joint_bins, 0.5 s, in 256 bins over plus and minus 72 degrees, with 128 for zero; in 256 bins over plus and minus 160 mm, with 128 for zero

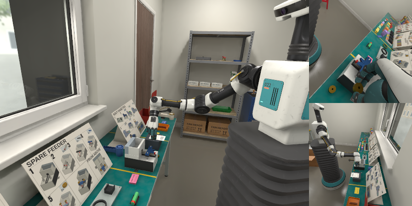R joints 22 45 63 78 -92 -90, 414 -477 894, 1 0 -100, 30 95 0, 17, tips 14 31 124, 23 63 125, 5 62 125, -10 43 56, -22 42 51. Torso joints 451. Base. Camera 623 529 1424, -19 -94 -27, -98 18 4

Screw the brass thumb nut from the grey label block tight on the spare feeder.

157 106 99 91 102 83 5 128 128 128 128 128 128 128 128 128 128 128 128 128 128 128 128 128 128 128
